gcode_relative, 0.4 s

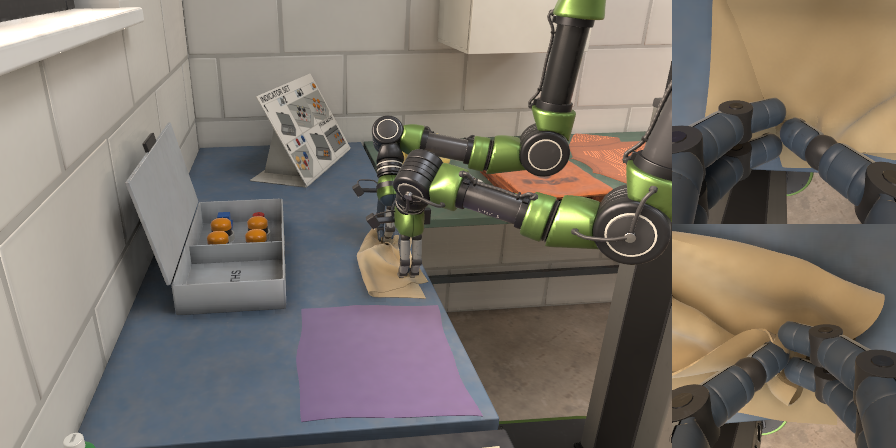R 434 -269 20, 4 0 -100, 0 -100 0, 0, tips 0 -6 146, 12 5 147, -12 7 147. L 426 -73 37, 0 0 -100, -1 -100 0, 0, tips 0 7 144, 12 -8 146, -12 -8 146. Base. Camera 645 933 594, -7 -91 -41, -100 8 -1

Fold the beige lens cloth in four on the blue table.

T2 G91 G1 X-12.6 Y-19.0 Z2.2 A0.0 B0.0 C0.0 S37.1
T2 M100 (thumb) 0.0 13.2 -0.6
T2 M100 (index) 0.0 -11.3 0.1
T2 M100 (middle) 0.0 -11.3 0.1
